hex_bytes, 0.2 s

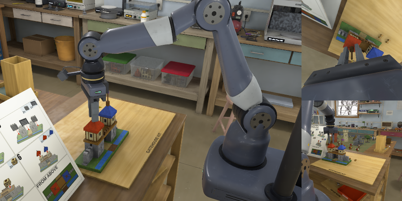R -148 453 774, 0 100 0, -44 0 90, 21. Base. Camera 622, 3 45 89, 100 -7 0

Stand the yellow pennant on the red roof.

8048007CF800800800C01800800800
